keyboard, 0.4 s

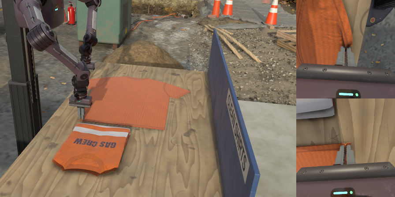R -309 852 1527, 0 100 0, -99 0 12, 4. L -374 852 2052, 0 100 0, -99 0 12, 4. Base. Camera 867, 2 43 90, 100 -5 0

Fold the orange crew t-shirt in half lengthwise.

R> a2 r4 q1 x4 L> a2 r3 x4
